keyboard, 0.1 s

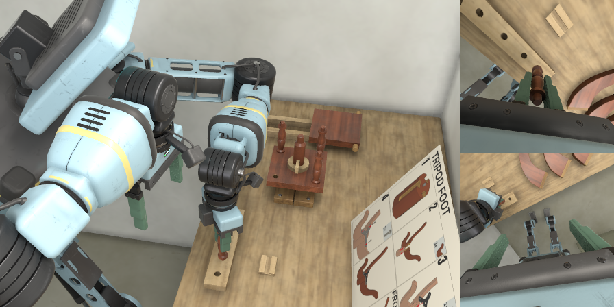R -122 659 670, 0 100 0, -40 0 -91, 110. L -21 914 796, 0 100 0, 37 0 -93, 21. Base. Camera 1018, 0 64 77, 100 0 0

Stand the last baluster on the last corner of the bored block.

L> d10 r8 w18 q2 x21
